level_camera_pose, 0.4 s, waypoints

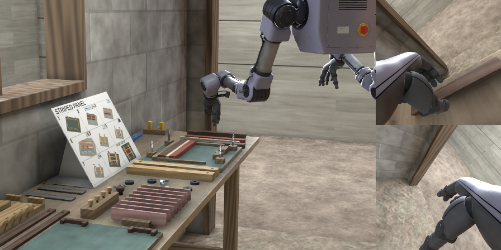R 682 360 2735, 0 100 0, -39 0 92, 96, tips 15 -12 123, 26 105 124, 5 106 125, -16 106 122, -40 102 103. L 132 523 2628, 0 100 1, -18 1 -98, 36, tips 15 -21 125, 23 -72 126, 5 -72 125, -11 -40 66, -27 -38 60. Base. Camera 597, 0 20 98, 100 -1 0
R670590934500600500461500592096t500500500i500500500m500500500r500500500l500500500 L533631907500600501482501402036t500500500i500500500m500500500r500500500l500500500 B500500500

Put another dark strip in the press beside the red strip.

L535632912500600500473500404036m500501500l500500499
